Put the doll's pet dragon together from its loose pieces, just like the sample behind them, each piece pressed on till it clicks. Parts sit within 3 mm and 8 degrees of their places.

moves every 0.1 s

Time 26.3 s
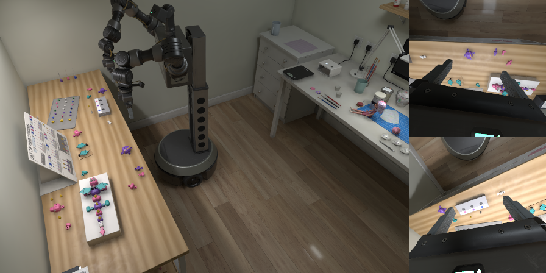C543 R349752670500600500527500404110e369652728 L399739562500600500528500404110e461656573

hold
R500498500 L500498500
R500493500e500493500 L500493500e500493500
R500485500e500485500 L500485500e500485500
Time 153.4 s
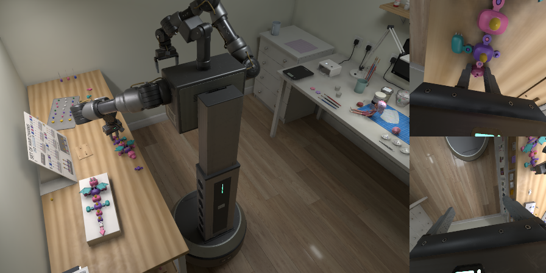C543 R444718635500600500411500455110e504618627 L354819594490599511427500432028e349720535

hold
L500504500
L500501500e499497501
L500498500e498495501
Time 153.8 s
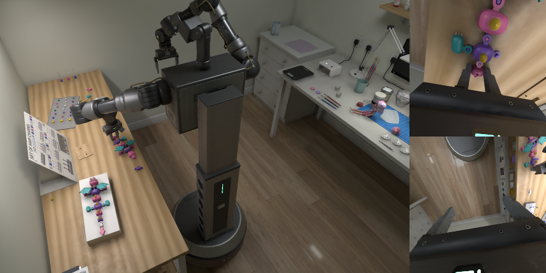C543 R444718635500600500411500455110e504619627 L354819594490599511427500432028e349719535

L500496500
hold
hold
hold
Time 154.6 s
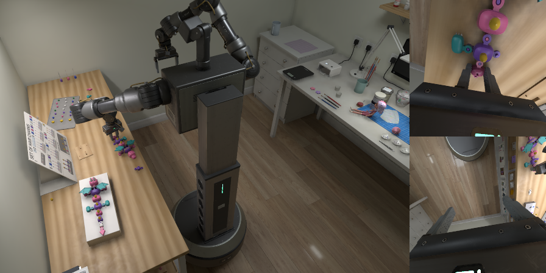C543 R444718635500600500411500455110e504619627 L354819595490599510426500432028e349719535

L500501499500499500510
L500500499501499500509
hold
hold
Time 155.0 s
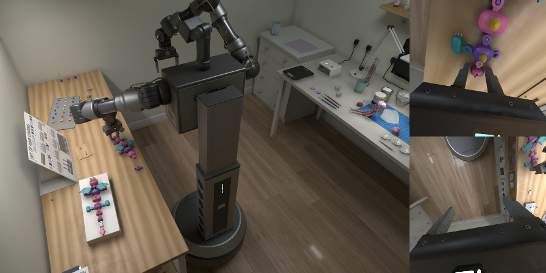C543 R444718635500600500411500455110e504619627 L354819594490599511427501432037e348719535

L500498501
L500489501
L501477499500502500500
L506468492499508500500
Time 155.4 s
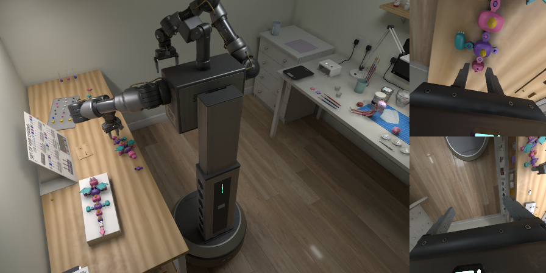C543 R444718635500600500411500455110e504619627 L354812594491599511425500433037e348717534

L513465484499515500500
L522471474498523499500
L529481464497529499500
L532491459497534499500
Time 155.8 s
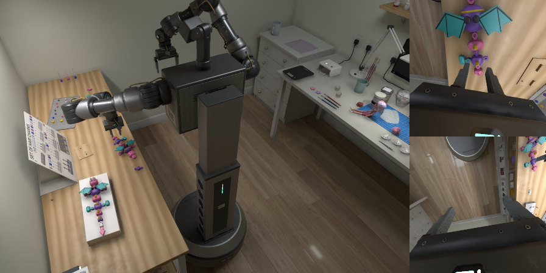C543 R444718635500600500411500455110e504619627 L364802582495599511407499463037e345710525

L533496457497537499497
L534498456497540499500e500492475
L535499456496542499500e500493480
L534499457496542500500
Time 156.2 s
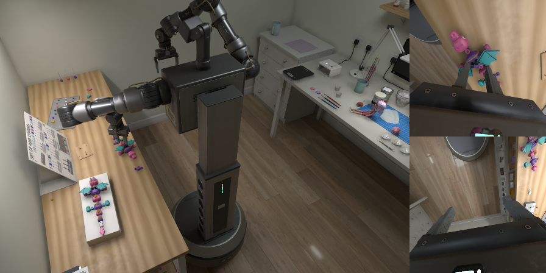C543 R444718635500600500411500455110e504618627 L378801564501600508402499521034e345707514

L534500457496542500500
L533502457497541501500
L532503457497539501500
L532504457498536501500
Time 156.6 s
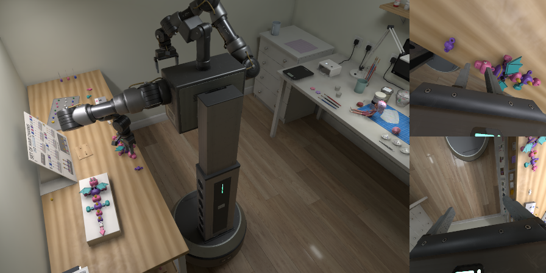C543 R444718635500600500411500455110e504618627 L390801548502600503425500566034e346708509

L531506459498533502500
L527510464499527502500
L522514471499521501500
L514516481499514501500
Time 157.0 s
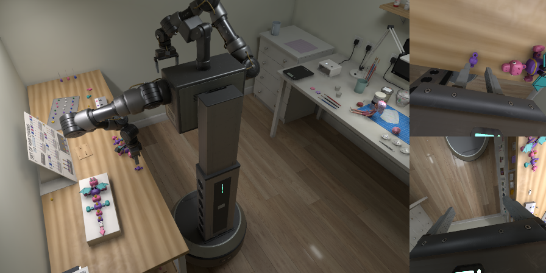C543 R444718635500600500411500455110e504618627 L402806532500600500460500592034e348714505

L507514490500508500500
L502509496500503500500
hold
L501500501500500500500
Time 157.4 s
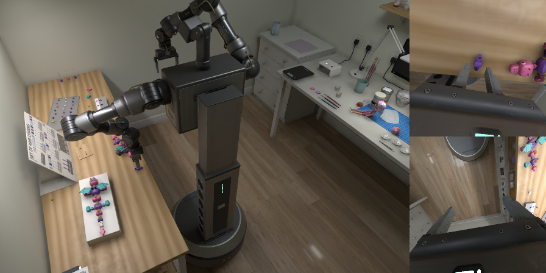C543 R444718635500600500411500455110e504618627 L403809530500600500464500593034e349716503

hold
hold
L500511501
L500521501500501500500
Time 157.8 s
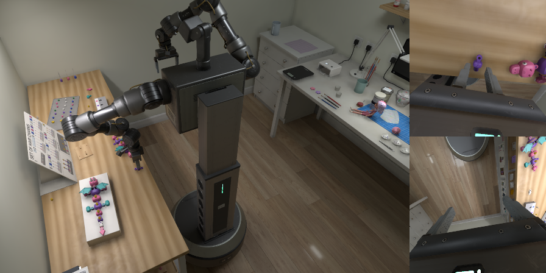C543 R444718635500600500411500455110e504618627 L403812531500600500465500594034e350717503

L500523500
L500517499
L500509500e500502501
L501503500500500500466
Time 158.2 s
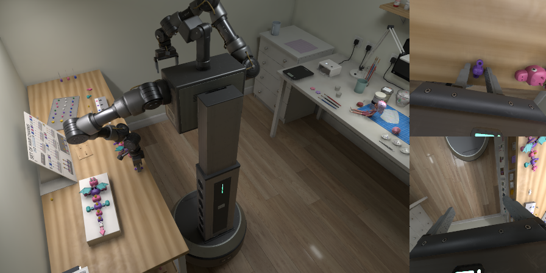C543 R444718635500600500411500455110e504618627 L403819531500600500465500594034e351720502

hold
hold
hold
hold
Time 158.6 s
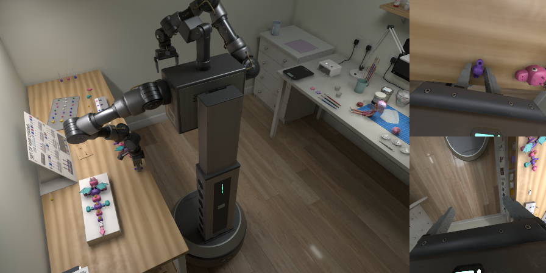C543 R444718635500600500411500455110e504619627 L403819530500600500465500594030e351720502

hold
hold
hold
L500498501
L499488501500498500500
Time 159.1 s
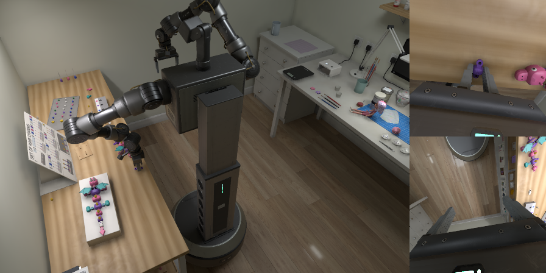C543 R444718635500600500411500455110e504619627 L403818531500600500465500594022e351720502

L497476504500495500500
L490469514500488500500
L481469525500481500500
L472477534499474500500
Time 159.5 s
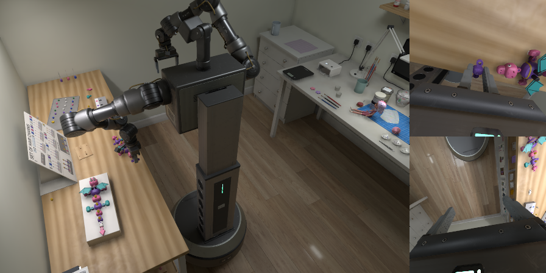C543 R444718635500600500411500455110e504619627 L398806538500600501447500585022e348714506

L467485541499469500500
L465492544499466501500
L465495545500464501500
L465497545500462500500
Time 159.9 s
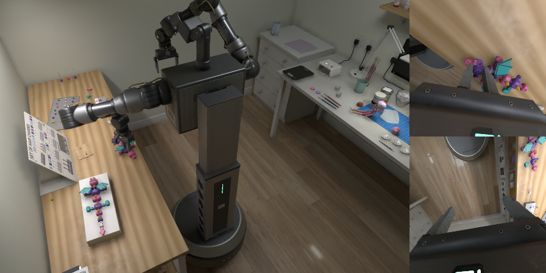C543 R444718635500600500411500455110e504619627 L383802556500600500412500548022e346710514

L465498545500461500500e497495521
L466499545500461501500e498498524
L465500545501461501500e500500525
L465502544501462501500e501502526
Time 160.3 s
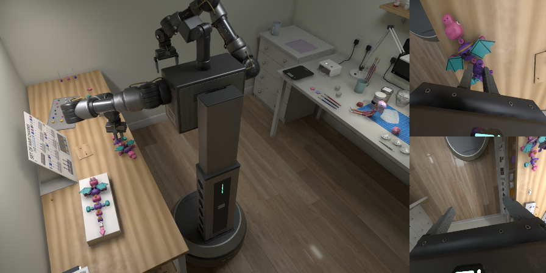C543 R444718635500600500411500455110e504618627 L368802575500600500400500493022e345709524

L465503545500463500500
L466504545500465500500
L467506544500468501500
L470511539500475501500
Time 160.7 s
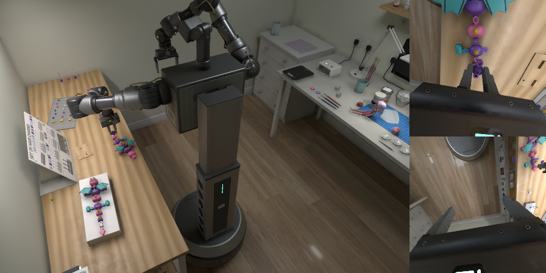C543 R444718635500600500411500455110e504618627 L354805593501600499415500447022e347711537

L474515533501480501500
L483517521501486501500
L492516510500492501500
L497510503500497501500
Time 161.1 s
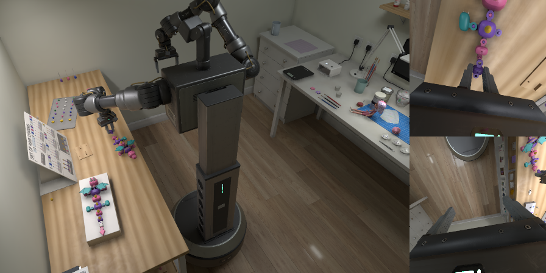C543 R444718635500600500411500455110e504618627 L348811601501600499427500432022e350716547

L499504500
hold
hold
L501507500
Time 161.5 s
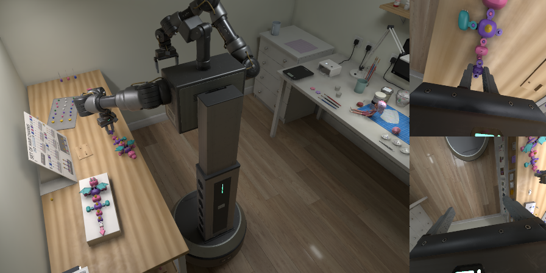C543 R444718635500600500411500455110e504618627 L348812601500600500426500432022e350716547

L501513500
L501513499
L500508500
L500505500
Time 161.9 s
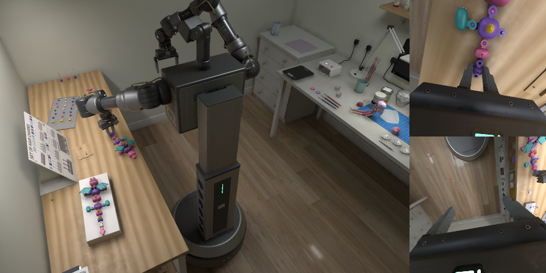C543 R444718635500600500411500455110e504618627 L348817601500600500426500432022e351719548

L500503500
L501503500
L501504500
L500505500
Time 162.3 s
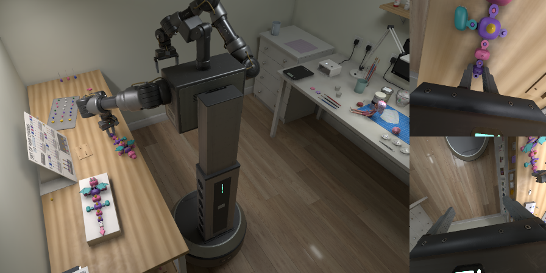C543 R444718635500600500411500455110e504618627 L348818601500600500426500432022e352720548

L500506500
L500506500
hold
L500503499
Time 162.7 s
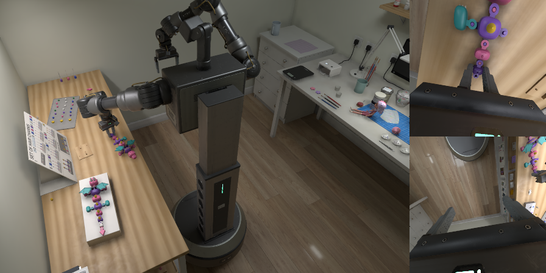C543 R444718635500600500411500455110e504618627 L348819601500600500426500432022e352720549

L500500499
L500498499
L500496499e498494500
L500495500
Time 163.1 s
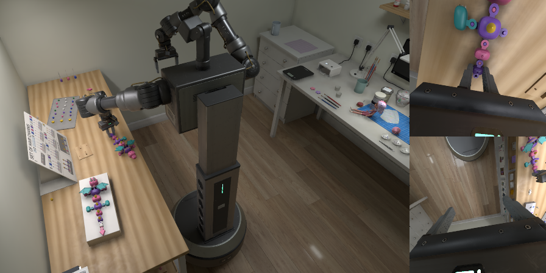C543 R444718635500600500411500455110e504618627 L348818601500600500426500432022e351719548

hold
hold
hold
L501502500
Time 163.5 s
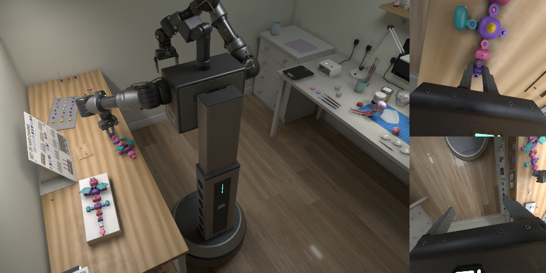C543 R444718635500600500411500455110e504618627 L348818601500600500426500432022e351719548

L501503500
L501503500
L500501500500500500510
L500500500500500500508
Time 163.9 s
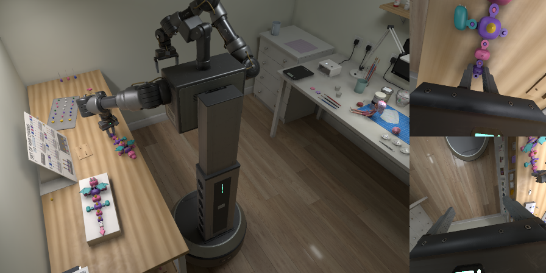C543 R444718635500600500411500455110e504618627 L348819601500600500426500432029e352719549

hold
hold
L500498499
L500488498
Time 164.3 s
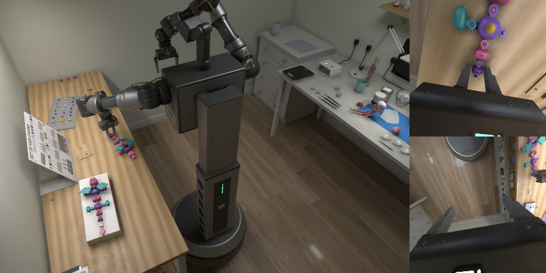C543 R444718635500600500411500455110e504618627 L348818601500600500426500432030e352719549

L500478493
L499476476500503500500
L498482458499508499500
L497486446498514498500
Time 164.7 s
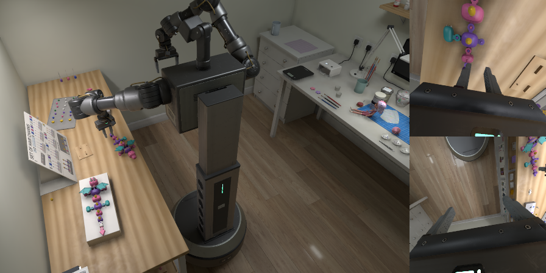C543 R444718635500600500411500455110e504618627 L347809589500600499421500438030e347714538

L497487443497520498495
L497487442496524498500
L498488444495526497500
L497487443494529498500
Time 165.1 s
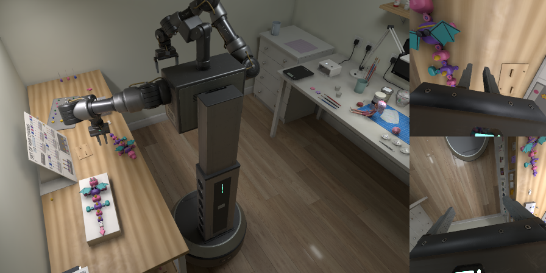C543 R444718635500600500411500455110e504618627 L346804565502600493405500469025e345707519

L496486442494532498500
L495486442494533499500
L494486443494535500500
L492486443493536501500
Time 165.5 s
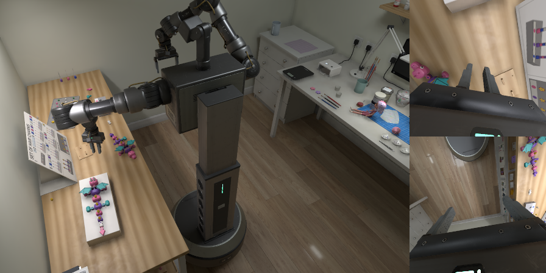C543 R444718635500600500411500455110e504618627 L344798541497599485402499519025e345699503

L490487444493537502500
L487489445493537503500
L484491445494537503500
L480494447495537504500
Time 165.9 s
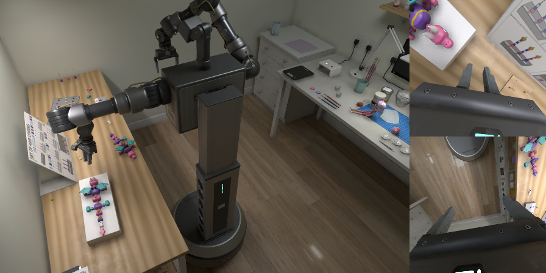C543 R444718635500600500411500455110e504618627 L337794518483597481425500566025e350690486

L475498448496537505500e521475457
L471504452496535505500e522478463
L467508456497534505500e519482471
L463512460498533506500e514487480
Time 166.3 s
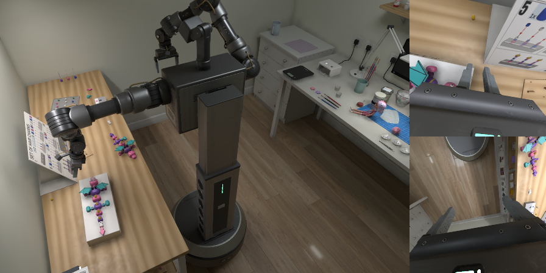C543 R444718635500600500411500455110e504618627 L325796498468594488467500594025e358681471

L461516462499532506500
L459518466500529506500
L458520469500527505500
L460521473501523505500
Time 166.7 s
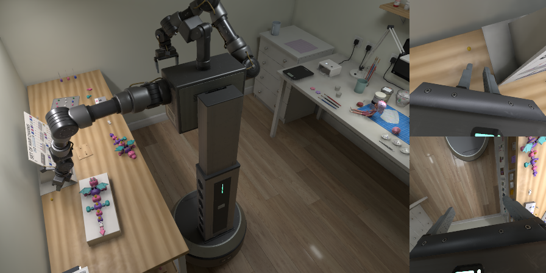C543 R444718635500600500411500455110e504618627 L308804483459591502507501600025e359681470

L465519478501519504500
L473515485501513502500
L482511491501508501500
L492506496500504501500
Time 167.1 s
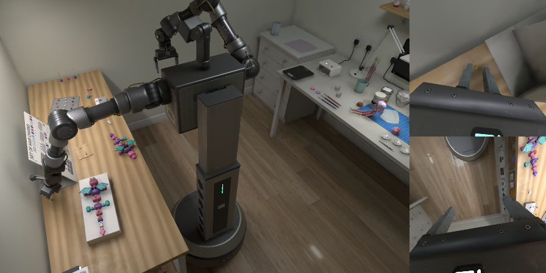C543 R444718635500600500411500455110e504618627 L298810477458590510523500597025e354690477

L498502499500501501500
L500500501
hold
L500501500
L500509501
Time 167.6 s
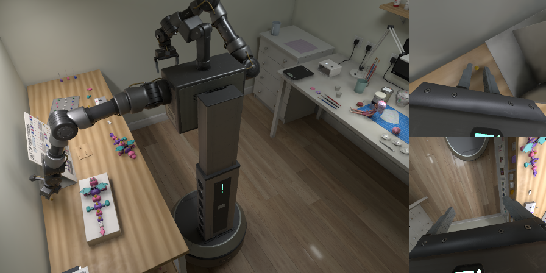C543 R444718635500600500411500455110e504618627 L298810477457590511524500597025e354691478

L500517501
L500518501
L500514500
L501508500e501509502
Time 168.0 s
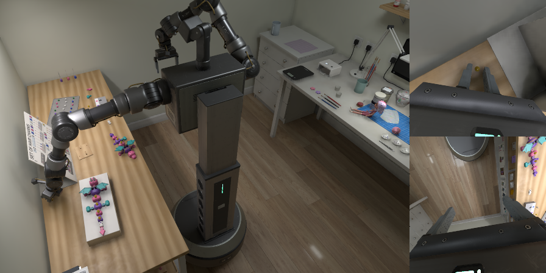C543 R444718635500600500411500455110e504618627 L297817477458590511524500597025e352698483

L501503499
hold
hold
hold
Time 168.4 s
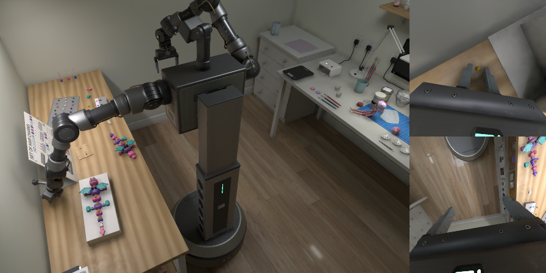C543 R444718635500600500411500455110e504619627 L298818477457590510524500597025e352699483

L500500500500500500475
hold
hold
hold
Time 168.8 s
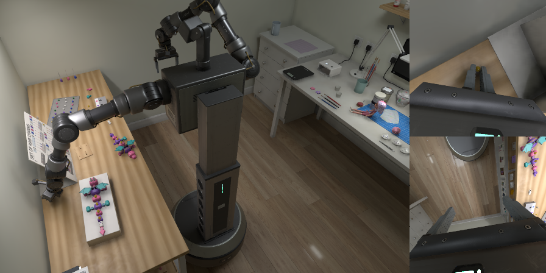C543 R444718635500600500411500455110e504619627 L298818477457590511524500597011e352699483

hold
hold
L503495502
L509486505
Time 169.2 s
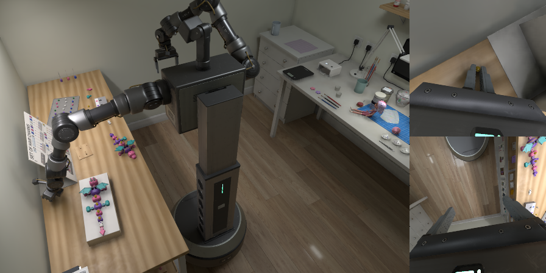C543 R444718635500600500411500455110e504619627 L298817478457590510524500597011e352698482

L519478510
L531475518500501500500
L538475526
L541477532
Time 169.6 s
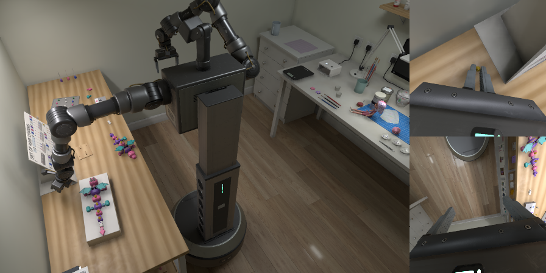C543 R444718635500600500411500455110e504619627 L309808484457590510524501597011e356684475

L538481537500501499500
L535485542500502499500
L530490547
L525495550501502500500
